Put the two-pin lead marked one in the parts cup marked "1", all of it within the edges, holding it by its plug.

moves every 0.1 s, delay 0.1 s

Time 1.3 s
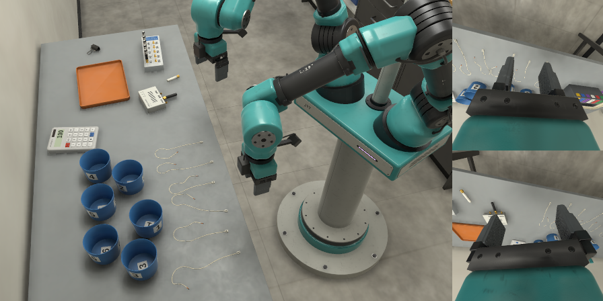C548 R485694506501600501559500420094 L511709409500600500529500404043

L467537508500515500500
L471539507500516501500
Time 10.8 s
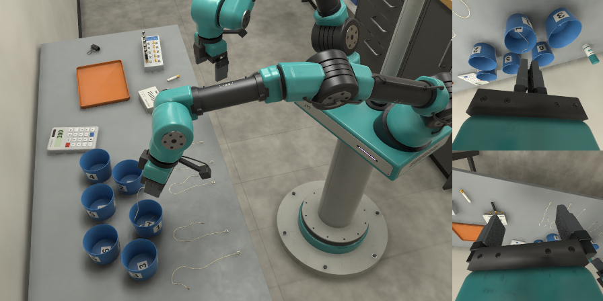C548 R485694506501600501559500420094 L452704398471595488473479406005

L496523500496517496500
L494526501495517497500
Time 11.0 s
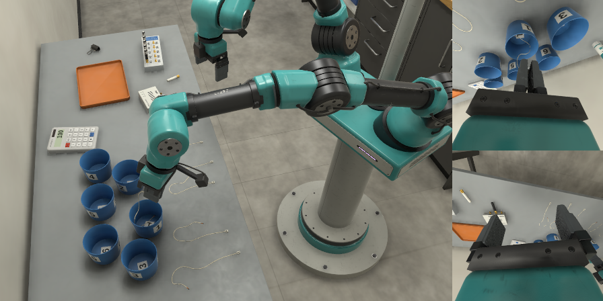C548 R485694506501600501559500420094 L451709398473596489461478411005

L493525501495517498500
L492526502495517499500
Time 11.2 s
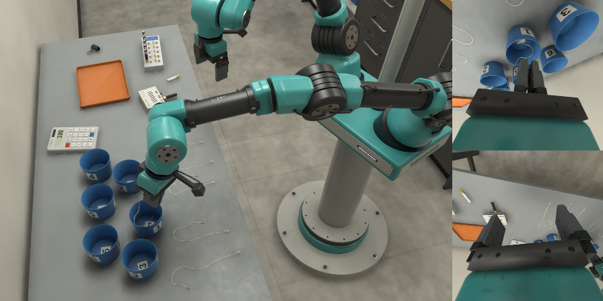C548 R485694506501600501559500420094 L450714398473596489449476417005

L493524501495518499500
L492525501495518499500
